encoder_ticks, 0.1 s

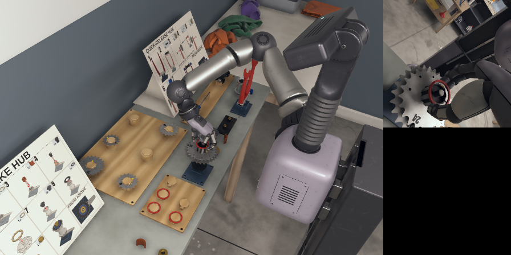R joints 124 39 48 109 -40 -88 -132, 350 -125 963, 0 0 -100, -100 -1 0, 36, tips 13 16 104, 20 65 105, 5 64 105, -8 36 47. Torso joints 768. Base. Camera 70 747 1816, 26 -71 -66, -90 -43 10
3458,2490,2594,3289,1591,1041,551,36,13,16,104,20,65,105,5,64,105,-8,36,47,768,0,0,2048

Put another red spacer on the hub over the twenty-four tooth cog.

3456,2492,2592,3291,1587,1045,550,21,13,27,102,19,58,104,5,59,104,-8,36,47,768,0,0,2048
